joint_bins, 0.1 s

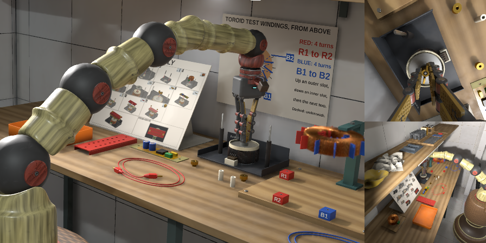R joints 2 50 7 42 0 82 -68, 833 -35 91, 0 -1 -100, -91 41 0, 14. Torso joints 31. Base. Camera -682 -997 585, 76 60 -25, 63 -77 6

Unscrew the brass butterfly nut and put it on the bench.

127 127 129 129 126 127 91 16 128 128 128 128
